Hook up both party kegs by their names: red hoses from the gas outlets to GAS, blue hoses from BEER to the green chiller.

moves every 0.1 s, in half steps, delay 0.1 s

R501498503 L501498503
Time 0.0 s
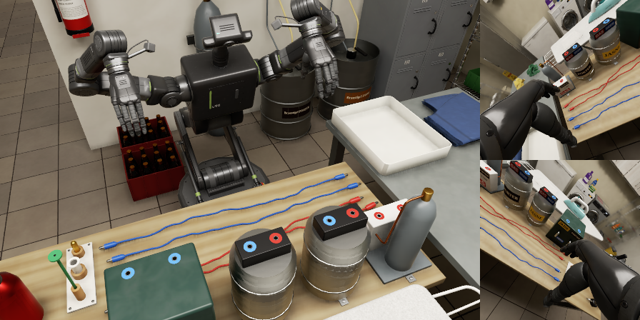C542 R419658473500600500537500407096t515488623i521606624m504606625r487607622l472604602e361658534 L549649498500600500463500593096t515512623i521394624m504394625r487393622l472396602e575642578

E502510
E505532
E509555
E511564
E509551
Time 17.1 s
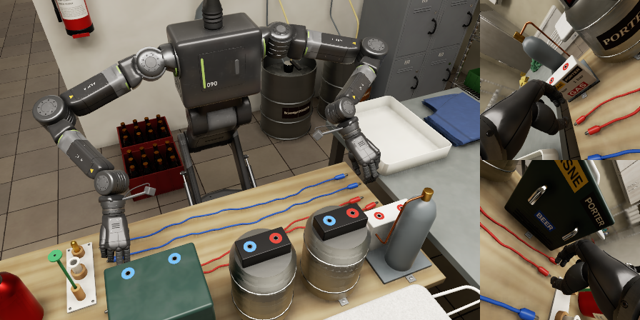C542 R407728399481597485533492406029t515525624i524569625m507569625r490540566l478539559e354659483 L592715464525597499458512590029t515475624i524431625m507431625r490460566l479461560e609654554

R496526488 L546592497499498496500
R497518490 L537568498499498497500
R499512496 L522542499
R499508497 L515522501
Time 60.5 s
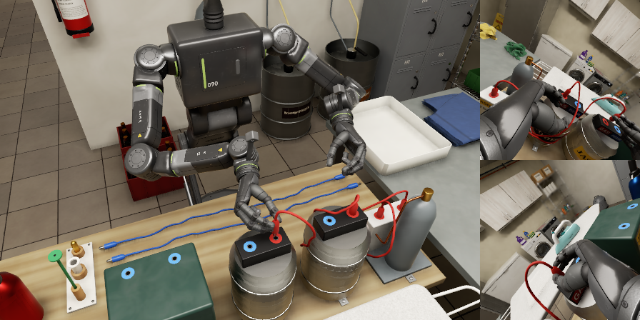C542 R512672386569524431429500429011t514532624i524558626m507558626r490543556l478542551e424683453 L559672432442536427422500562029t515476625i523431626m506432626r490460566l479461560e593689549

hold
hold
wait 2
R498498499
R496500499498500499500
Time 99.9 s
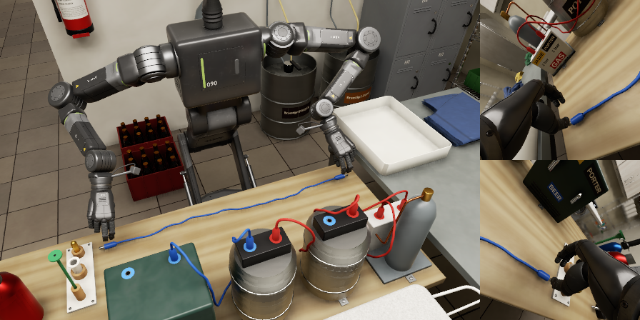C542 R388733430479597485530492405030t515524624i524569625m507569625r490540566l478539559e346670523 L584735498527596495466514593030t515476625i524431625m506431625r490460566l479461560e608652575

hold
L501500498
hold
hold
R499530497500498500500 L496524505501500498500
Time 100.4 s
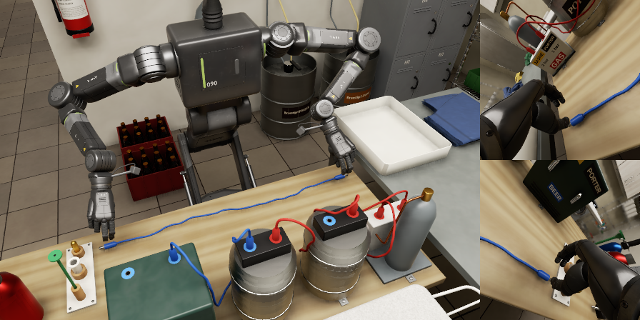C542 R388733430479597485530492405030t515524624i524569625m507569625r490540566l478539559e346670523 L584736498527596495466514593030t515476625i524431625m506431625r490460566l479461560e608653575

R498558495500496500500 L492546510503502497500
R499570496500496500500 L492560512
R501558496498496499500 L496550505
R501544498 L499540502e498518480
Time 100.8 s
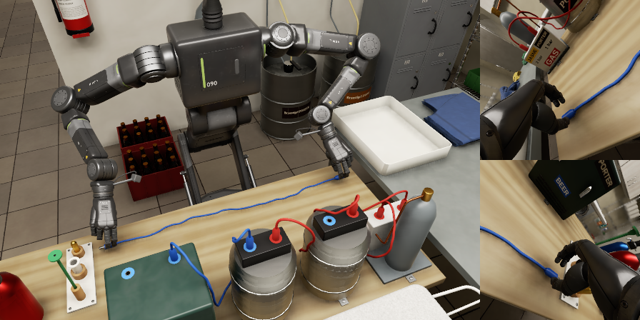C542 R388743430480597484532492406030t515524624i524569625m507569625r490540566l478539559e348674522 L583744500528596496467513593030t515476625i524431625m506431625r490460566l479461560e608656572

R500532500 L500528500
R501516498
hold
L502504501
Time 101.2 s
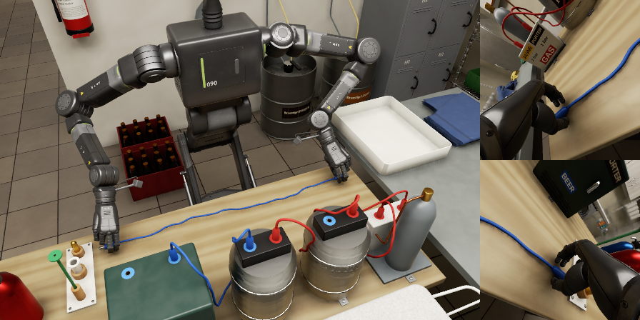C542 R388748430480597483533491406030t514524624i524569625m507569625r490540566l478539559e350678523 L582748500528596496467514593029t514475625i524431625m506431625r490460566l479461560e608659570

Rt501501501 Lt501500500
hold
Rt501504500i500496500m500496500 Lt501494500i500505500m500504500
R499502497t501505500 L503502499t501495500
Rt501506500m500496500 Lt501495500i500505500m500504500
R499504497i500496500m500495500 Lt501495500i500505500m500504500
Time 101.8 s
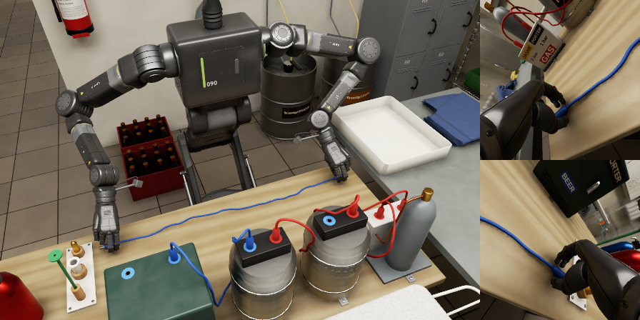C542 R388748430480597484533491406026t514525624i524566625m507566625r490540566l478539559e350678523 L582748500528596496467513593023t514472625i524435625m506434625r490460566l479461560e608659570

Rt501505500 Lt501495500i500505500m500504500
Rt501506499i500496500m500495500 L501502498t501495500i500505500m500504500
Rt501506499i500496500m500495500 Lt501499500m500505500
Rt501506500i500496500m500495500 Li500500499m500505500
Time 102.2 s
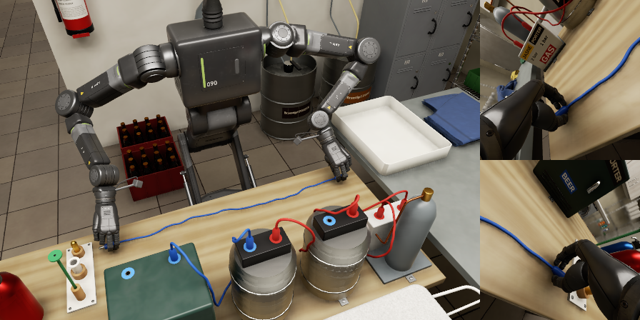C542 R388748430480597484533491406017t514530625i524562625m507561625r490540566l478539559e350678523 L583748500528596496467513593015t514469625i524439626m506438625r490460566l479461560e608659570

Rt501500500i500496500m500501500 Lt502490497i499504498m500503498r500500499l500500499
Ri499495500 Lt503481494i499508497m499505497r500500497l500500497
Rt502507498i499499499m499496498 Lt504474490i498511496m499508495
Rt503516496i498495498m499491497r500501498l501500498 Lt503476491m499509496r500500497l501500497
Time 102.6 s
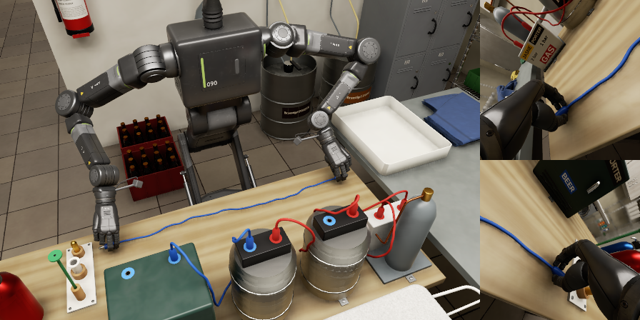C542 R388748430480597484533491406015t514530625i524559626m507560626r490540566l478539559e350678523 L583748500528596496467514593012t514467624i524441625m506440625r490460565l479461558e608659570

Rt504524492i498491496m499488495r500500497 Lr500500497l501499498
Rt504526491i498490496l501501497 L501500498l501499498
R503496499t503524491m500489495r500500497 L499492497r500500497l500500498
R504486499r500500497l500500498 L497480497
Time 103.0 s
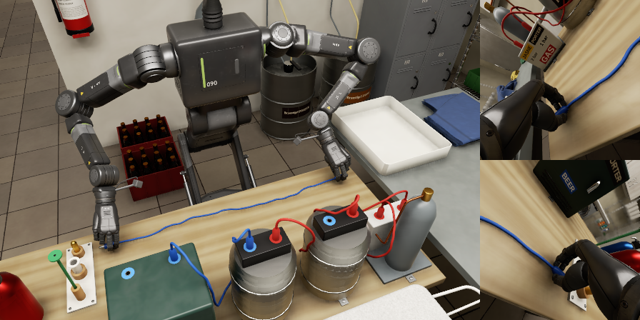C542 R388748430480597484533491406011t514532624i523559625m506558625r490540564l479539557e350678523 L582748500528596496467514593011t514466624i524441625m506440625r490460562l479460555e607659570

R506468500t503522493m499490496r500500497l500500498 L496460494t503483494i498509497m500507497r500499497l500500498
R508454501t502516495i499493498m499492497r500500497l500500498 L493442491497500501500t503485495i499508498m500506497r500499497l500499498
R517440500501502496500r500500497l500501498 L492430476494496506500
R529434497503502492500l500501498e486468486 L494428458488492511500r500499498l500499498
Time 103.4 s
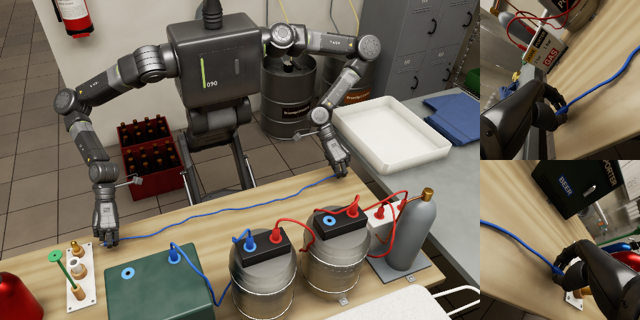C542 R388744430480597483533491406011t514532624i523559625m506558625r491540560l479540554e349676523 L582742499528596496467514593011t514466624i524440625m506440625r490459558l479460553e608656572

R541426491503504486500t501516495i499492497r500501498l500501498e488470479 L497432437484490516500
R549426488502504482500e492476476 L497434429481488519500
R557424484502506477500 L493434423476486521500i498509497r499499499l500499500
R561428483502506475500r499501499l500501499 L486434425473484522500
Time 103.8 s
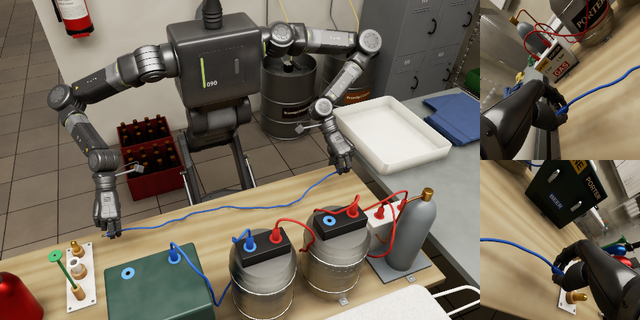C542 R395730429487598485530489405012t514532624i524559625m506559625r491541557l479541552e347670520 L580729489520597488460519590011t514466624i524440626m506440624r490458557l478459551e608653571

R566430481503508473500 L482430426470482524500
R569434478504508472500 L479430427472482526500
R574436477504508470500r500501499 L480430431472482526500e502500465
R574438475505508468500e504484446 L477430433470482525500
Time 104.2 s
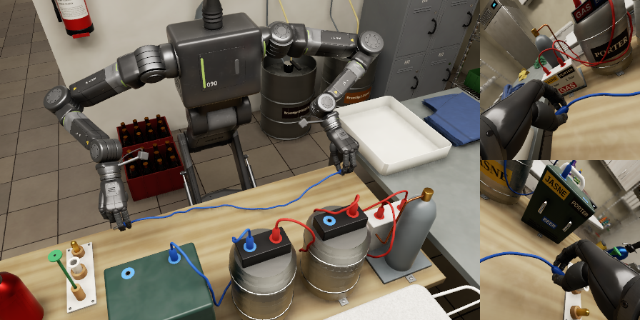C542 R410716425506599487522486403012t514532624i524559625m506559625r490542557l478542551e347669510 L576714473505595470445528578011t514466624i524440626m506440624r489458556l478458551e609654565

R574438475503508467500e507482445 L475430438470482524500
R574440475503508467500e509484446 L474430440470482525500
R573444479503508467500e514496450 L474434446472484526500
R573444479504508465500e519508454 L474436448470484525500
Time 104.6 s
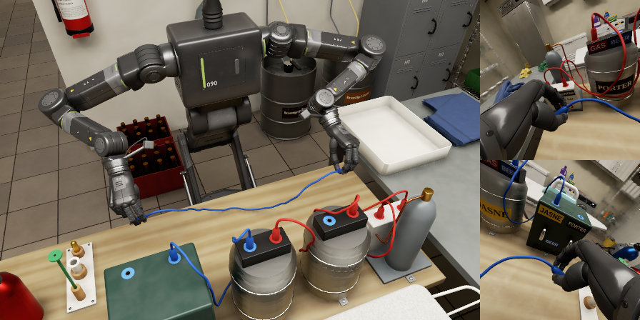C542 R423705421524597489515485402012t514532624i524559625m506559625r490542556l478542551e348666502 L571702462496589454433532567011t514466624i524440626m506440624r489458556l478458551e609655559

R571448478504508465500 L474440453470482525500
R571450478504508465500 L476440453470482525500
R571456480503508467500 L478444454472482526500
R571458480504508465500 L479448452470482525500t501485495r500499500
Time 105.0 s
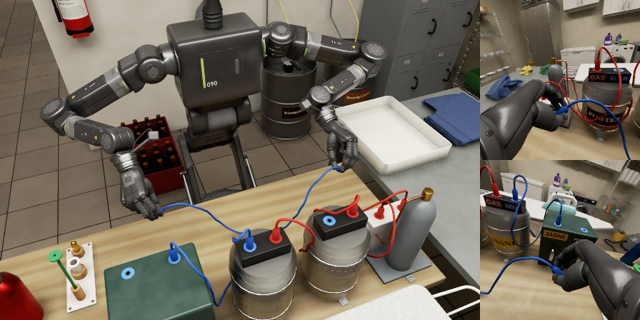C542 R439694417546588489505486401012t514532624i524559625m506559625r490542556l478542551e354673492 L565689450488575435419531550011t514466624i524440626m506440624r489458556l478458551e607658548

R569460480504508465500 L479450450470482525500
R566464481504510465500 L483452447470482525500
R565466483504510465500t500516495m499491496r500501500 L481450445470484525500
R565468483502510465500 L481452445470482525500e477518439
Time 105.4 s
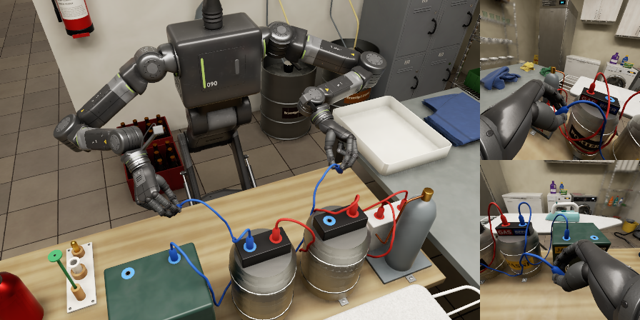C542 R451688414562578489497488401012t514532624i524559625m506558625r490542556l478542551e362682487 L562680441485560422410525537011t514466624i524441625m506440624r490457556l478458551e605662541

R565468483502508465500 L481452447472482526500
R565468483503508467500 L481452445472482526500
R565468483503508467500 L481460440473484522500
R567468483504510465500 L482470436474486520500
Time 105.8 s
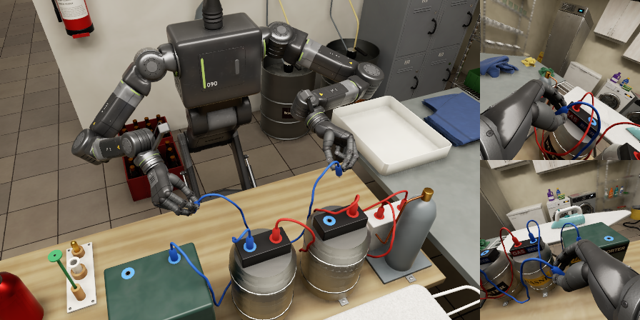C542 R466680410578560486488492401011t513532624i524559625m506558625r490543556l478542551e377694481 L558669429487539409403513520011t513466624i524441625m506440624r490457556l478458551e597667525

R563470484503510467500 L481480434477488517500e449536440
R558472486502508469500 L483484433479488518500e441550445
R548476489502506475500 L487500434485492512500e438556455
R539480492501506479500 L491516442494496506500t503484495i498509497
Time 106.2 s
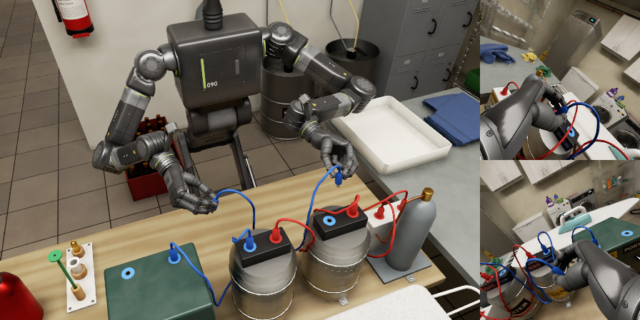C542 R478675406589543482482497402011t513532624i524559625m506558625r490543556l478542551e391702479 L555665415490524403401504511011t513466624i524441625m506439624r490457556l478458551e587676515

R525486496500504487500 L495522460t503481494i498511496m500508497
R515492499501502492500 L497512478t504479492m500509496
R506494502 L501506492t503484495i498509497m500507498
hold
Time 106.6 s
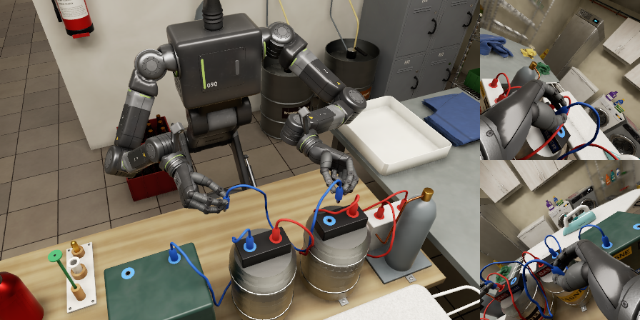C542 R483672405591536481479500402011t513532624i524559625m506558625r490543556l478542551e396704478 L554668407491523403401503510011t513466624i524441625m506440625r490457556l478458551e583678512

Lt503485495
hold
hold
hold
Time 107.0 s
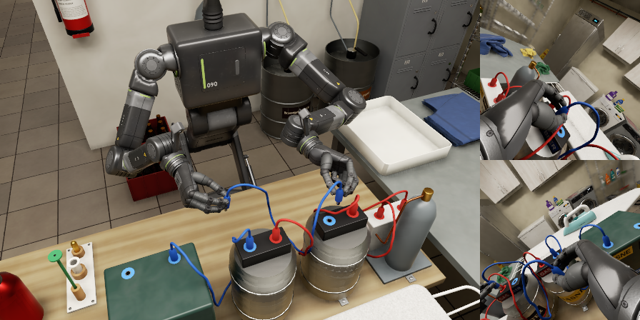C542 R483672405591536481479500402011t513532624i524559625m506558625r490543556l478542551e396704478 L554668407491523403401503510011t513466624i523441626m506440625r490457556l478458551e583678512

hold
L498496506
hold
L500496506
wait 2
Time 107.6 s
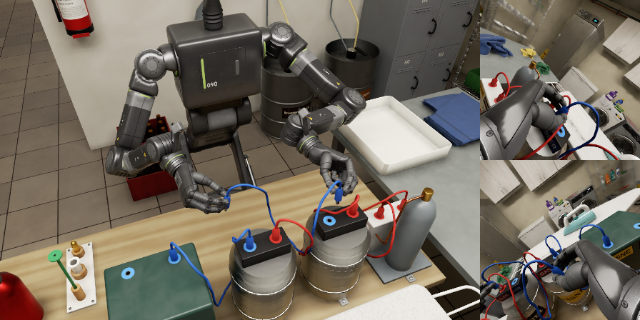C542 R483672405591536481479500402011t513532624i524559625m506558625r490543556l478542551e396704478 L554668407491523403401503510011t513466624i523441626m506440625r490457556l478458551e583678512

hold
L484490484496500505500e476512485
L471484468493498508500e453522471
L462486457490498509500e443522463
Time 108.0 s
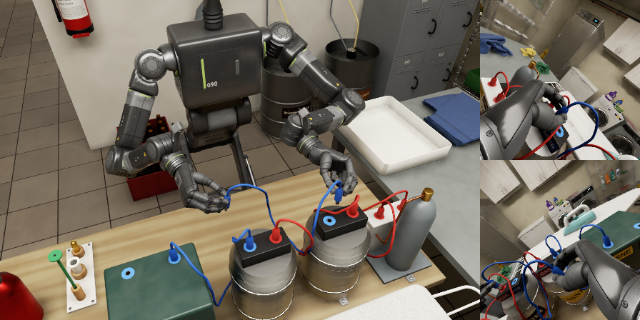C542 R483672405591536481479500402011t513532624i524559625m506558625r490543556l478542551e396704479 L552667405491521403400500510011t513466624i523441626m506440625r490457556l478458551e579680510

L467494461491500507500e449522469
L481510474494500504500e460528488
R501496503 L495524490e474528501
L506528500e488524511
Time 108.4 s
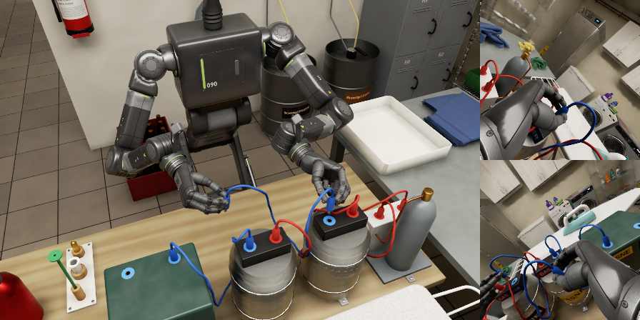C542 R483672405591536481479500402011t513532624i524559625m506558625r490543556l478542551e396704479 L547668399490517402400497509011t513466624i523441626m506440625r490457556l478458551e572684506

L508526503e492524512
L506514502e490522509
Ri499494498m500490495 L503508503e489518507
Le492510504
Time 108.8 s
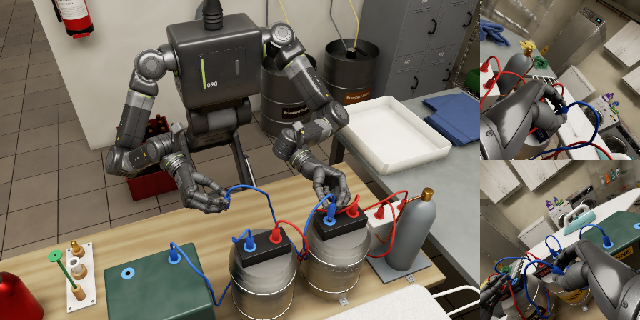C542 R483672405591536481479500402011t513532624i524559625m506558625r490543556l478542551e396704478 L548672399491517402400498509011t513466624i523441626m506440625r490457556l478458551e569689508

Lt503483495i499509497
hold
hold
hold
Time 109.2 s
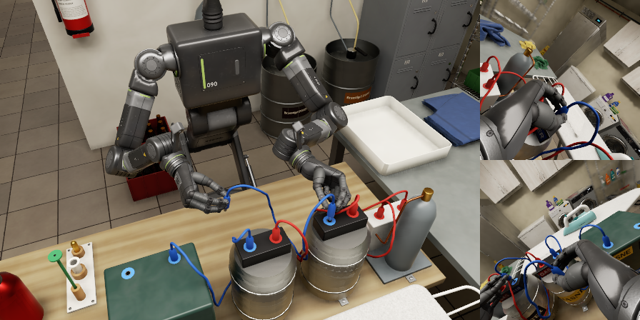C542 R483672405591536481479500402011t513532624i524559625m506558625r490543556l478542551e396704478 L548672399491517402400498509011t513466624i524441626m506440625r490457556l478458551e569690509

L499498502500500494500
L497500501500500489500
L499504502501500490500
L499508502
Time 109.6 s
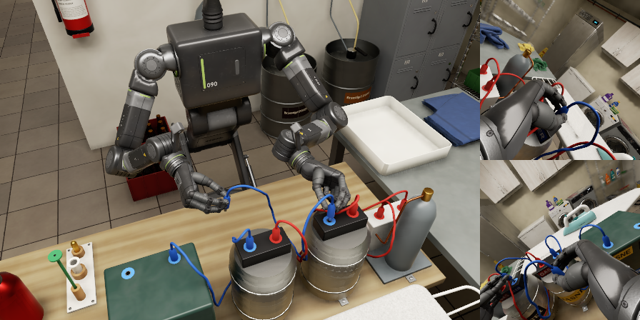C542 R483672405591536481479500402011t513532624i524559625m506558625r490543556l478542551e396704478 L548673399491518402400502509011t513466624i524441626m506440625r490457556l478458551e569689509

L501508503
hold
hold
hold
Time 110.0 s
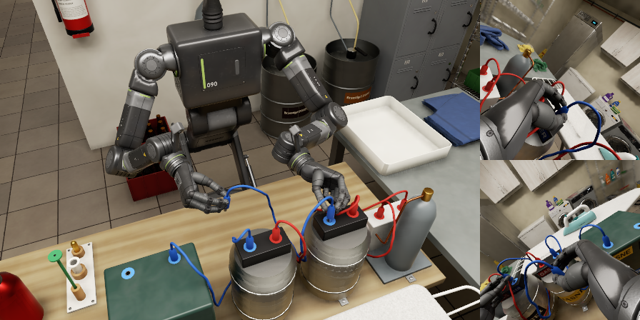C542 R483672405591536481479500402011t513532624i524559625m506558625r490543556l478542551e396704478 L548674399492518402400503509011t514466624i524441626m507440625r490457556l478458551e569690509

L499506502t504474489i497514495m499512494
L499512502t505465484i496518493m499516492
L499518502t505465483m499516492
L499520502t506463481i496520491m499517491
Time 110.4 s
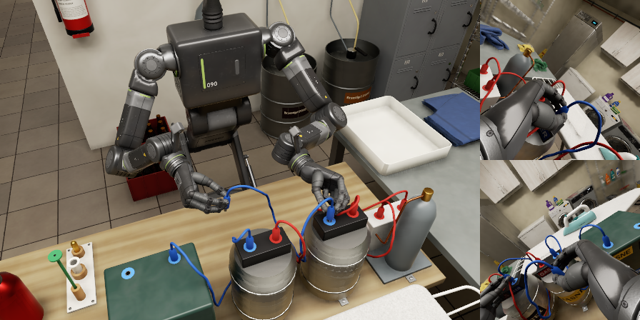C542 R483672405591536481479500402011t513532624i524559625m506558625r490543556l478542551e396704478 L548675399492518402400503509010t514465624i523440626m507440625r490457556l478458551e568691509

L497524501t506459478i496523490m498520490
L496524499t507456474i497526488m497521489
L496526499t508454471i495527487m497523487
L497530497i491524488
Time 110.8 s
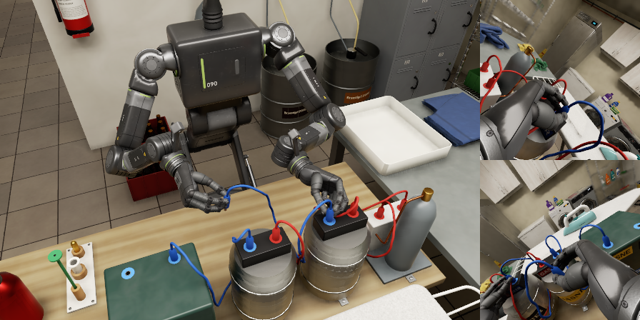C542 R483672405591536481479500402011t513532624i524559625m506558625r490543556l478542551e396704478 L548677399492517402400503509008t515464624i525441626m506440625r490457556l478458551e568692510

L494536494i494527487
L492540493
hold
L494532494
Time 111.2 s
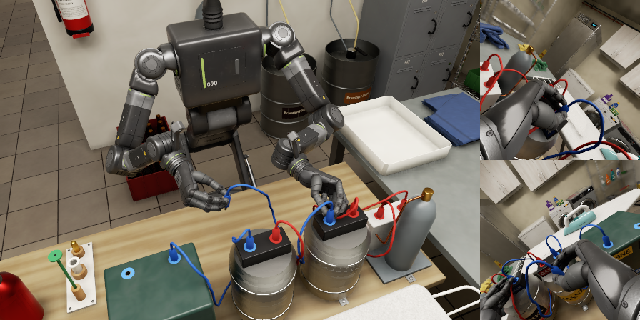C542 R483672406591536481479500402011t513532624i524559625m506558625r490543556l478542551e396704478 L548678399492516402400504508008t516463624i525440626m506440625r490457556l478458551e567692510

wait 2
L496522494
L497514497
L501504498
L503494499
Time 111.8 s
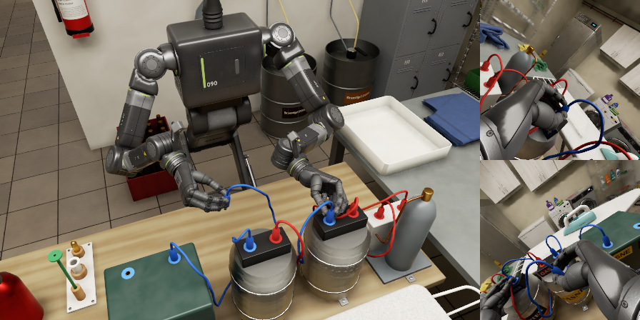C542 R483672405591536481479500402011t513532624i524559625m506558625r490543556l478542551e396704478 L548678399492516402400504508008t516463624i525440626m506440625r490457556l478458551e567693510

L502490501
L500488500
hold
L500490500
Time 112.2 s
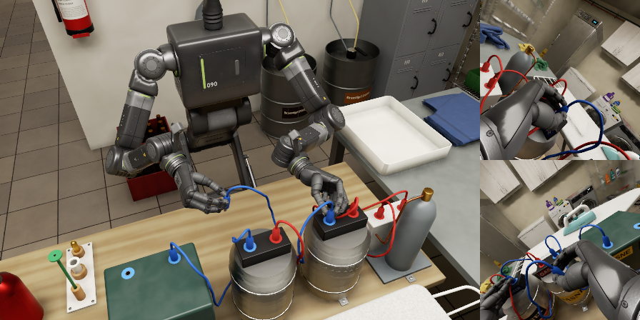C542 R483672405591536481479500402011t513532624i524559625m506558625r490543556l478542551e396704478 L548678399492519402400503509008t514463624i525440626m505440625r490457556l478458551e567692510

hold
hold
L502500501t508459476i495524489m500521489
L502508501t504478490i497512495m500510495r500502504l501502503
Lt502503499i499496498m501496499r501504505l501502506
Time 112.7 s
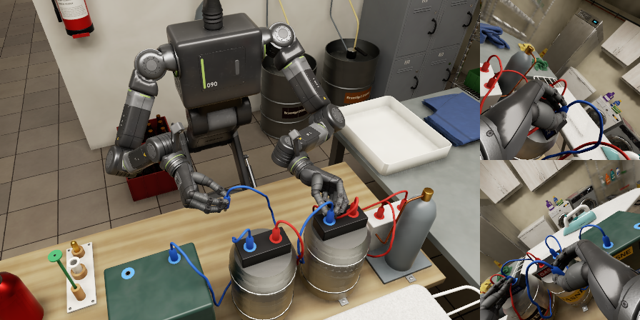C542 R483672405591536481479500402011t513532624i524559625m506558625r490543556l478542551e396704478 L548678399492518402400503509008t513463624i524440626m504440625r490457556l478458551e567692510

R497500501500502500500t502516495m499490495 Lt501512501i500491499m501491501r500501505l501502507
R484498498499508497500 L502504505t501513501i500491499m501490501r500500504
R464496494499516497500 L504502512t501511501i500493500m501491501r500501505l500501503
R436494488497528497500 L507498528t500504500i500498500r500500504
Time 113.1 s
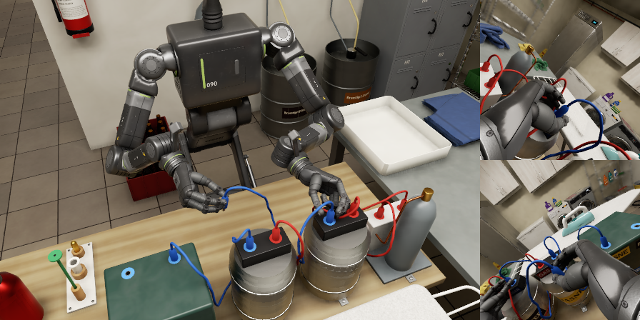C542 R481672404591535478476500403011t514532625i524559625m506558625r490543556l478542551e396704479 L548678399492518402400503509028t515474624i524431625m506432625r490460562l479460558e567693511

R416494485497538497500 L503492546t500499500m501496500r500500503
R405494486496542494500e488518540 L489484562500504500500t500499500e521508531
R401492486496542494500t502519494i498493498m500489495 L468478567503506499500t500499500i500501500m500500501e519506526
R400492484496542494500t502521493i498492497m499488494 L439478553505512498500m499503500e502504507
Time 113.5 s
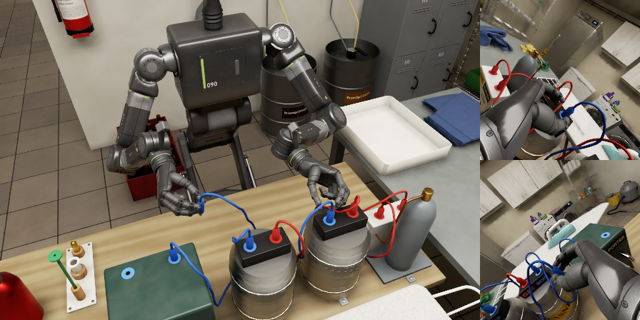C542 R465671400584532456454499411011t514532625i524559625m506558625r490543556l478542551e394708486 L547677408490518402401503510032t515476624i524430625m507427625r490460566l478461559e570694515

R400492482498544495500t502523492i498491497m499487494 L414482533507516498500m499504500e482504490
R399494479498542495500 L397488517510522497500e469502474
R398492477497540497500 L390490510511522498500e463500468
R395494478497538497500 L387492507512524496500e458498464
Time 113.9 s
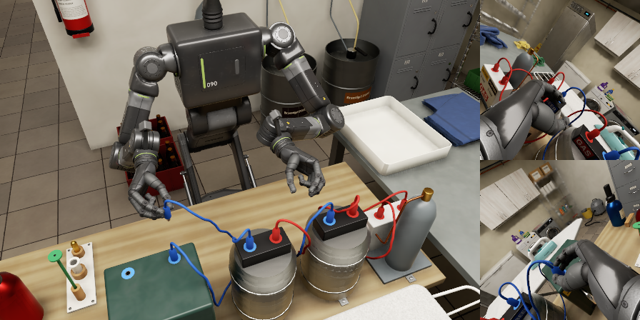C542 R445670396570528435432499427011t514532625i524559625m506558625r490543556l478542551e393710491 L530674414480524405402504521029t515475624i524431625m506431625r490460566l478461559e568695514

R396492476497538497500 L382490505511526498500e453494460
R404498470497534497500 L384492504512528496500e452492462
R417504464497530497500t501521493m500488494 L384492504514528496500e450488461
R428510458497526497500t501518494i499493498m500489495 L384492504514528496500e446486460
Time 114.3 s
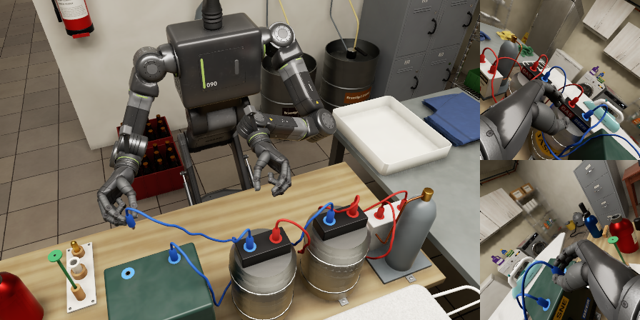C542 R425669390554526420417499444011t514532625i524559625m506558625r490543556l478542551e393711494 L507673415466532412407504538029t515475624i524431625m506431625r490460566l478461559e560694507

R442514454497522497500t501521493i499492497m499488494 L384492504514528496500e444482459
R473520450499514497500t502523492i498491497 L385494502514528496500e443482463
R504524453 L389492503512528496500e443478463
R516520466 L408492503510522497500e460470464
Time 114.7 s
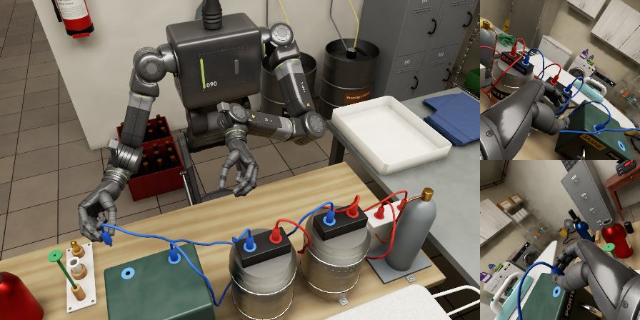C542 R415673380544524413411501455011t513532624i524558625m505558625r490543556l478542551e395711492 L484673415451541423416502554029t515475624i524431625m506431625r490460566l478461559e549691499

R513512481t502516495i499494498m501490495 L431494503507518498500e478464467
R506500494 L463496502504510499500e493470478
Rt501516495m500490495 L486496504
R503498503
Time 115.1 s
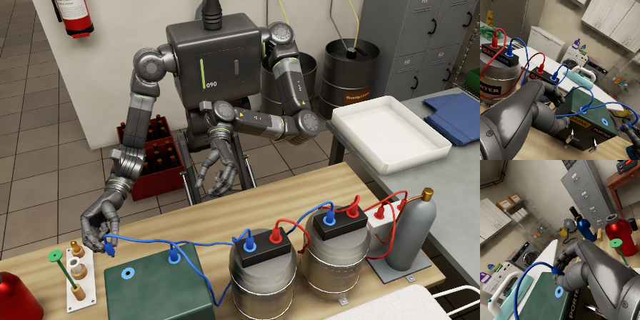C542 R417675376544524413411501455011t513532625i523558625m507558625r490543556l478542551e398711489 L471672416444545430422500562029t515475624i524431625m506431625r490460566l478461559e544685493

hold
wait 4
L504498501
hold
hold
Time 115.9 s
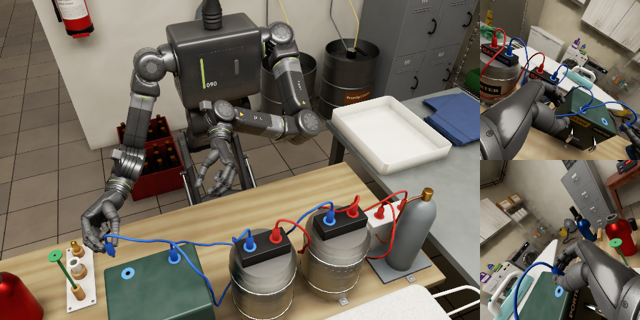C542 R417676376544524413411501455011t513532625i523558625m506558625r490543556l478542551e398711489 L472672416444545430422500563029t515475624i524431625m506431625r490460566l478461559e544685494

L501498503
hold
R510500495
R525504483497502497500
R540510472495502496500
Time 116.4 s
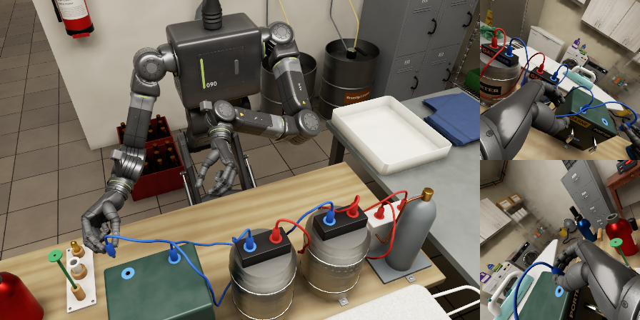C542 R419676375544523413411501455011t513532625i523558625m506558625r490543556l478542551e400711488 L472672416444545430422500563029t515475624i524431625m506431625r490460566l478461559e544685494

R547518468495500496500
R538520475497500497500
R524514487
R510504497
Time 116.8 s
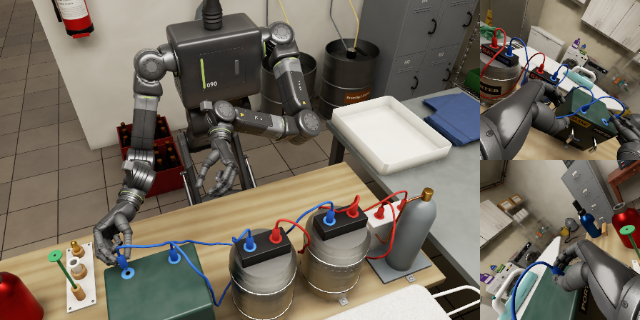C542 R425680370544520412410502456011t513532625i523558625m506558625r490543556l478542551e407712487 L472672416444545430422500562029t515475624i524431625m506431625r490460566l478461559e544685494

hold
hold
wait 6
R503498503
R504500501499500502500
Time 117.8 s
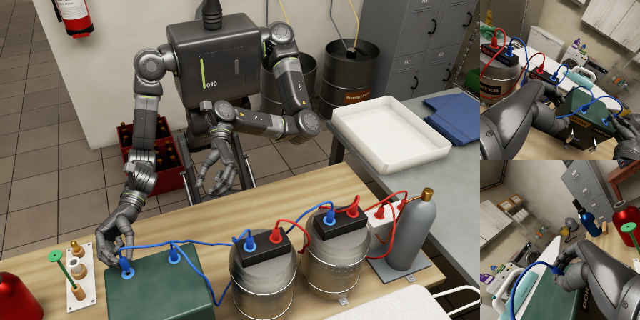C542 R426680370544520412410502456011t513532625i523558625m506558625r490543556l478542551e409712486 L472672416444545430422500563029t515475624i524431625m506431625r490460566l478461559e544685494

R504506501
R501510503
hold
hold
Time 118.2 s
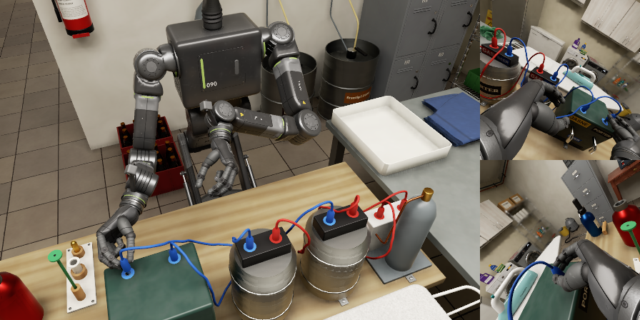C542 R426682369544520412410501456011t513532625i523558625m506558625r490543556l478542551e409713487 L472672416444545430422500563029t515475624i524431625m506431625r490460566l478461559e544685494

R501500503t501517495
Rt501516495
Rt501517495
R501498503t502521493i499492497m499488494
R501492503t502523492i499491496m499487493
R502490505497500503500 L501498503
